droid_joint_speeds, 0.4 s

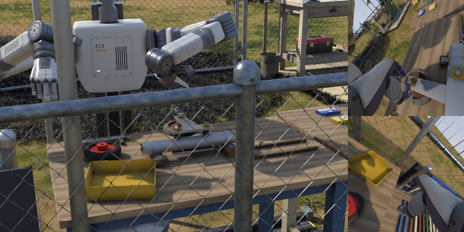R joints 81 44 -57 102 -121 95 -132, 604 -208 222, 0 0 -100, 100 -1 0, 48, tips 15 15 124, 24 78 125, 6 79 125, -10 40 66, -21 39 60. L joints 110 31 -113 95 118 -112 -161, 464 210 124, 0 0 -100, 76 -65 0, 11, tips 17 -29 107, 18 -65 108, 6 -43 75, -10 -40 66, -21 -39 59. Torso joints 595. Base. Camera 2090 -86 651, -94 16 -31, 17 98 -2

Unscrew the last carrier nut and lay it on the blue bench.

[0.00, 0.00, 0.00, 0.00, 0.00, 0.00, 0.00, 0.49, 0.000, 0.000, 0.000, 0.000, 0.000, 0.000, 0.000, 0.000, 0.000, 0.000, 0.000, 0.000, 0.000, 0.000, 0.000, -0.08, 0.00, -0.01, 0.01, -0.07, 0.06, 0.01, 0.89, 0.000, 0.000, 0.000, 0.000, 0.000, 0.000, 0.000, 0.000, 0.000, 0.000, 0.000, 0.000, 0.000, 0.000, 0.000, 0.000, 0.000, 0.000, 0.000]
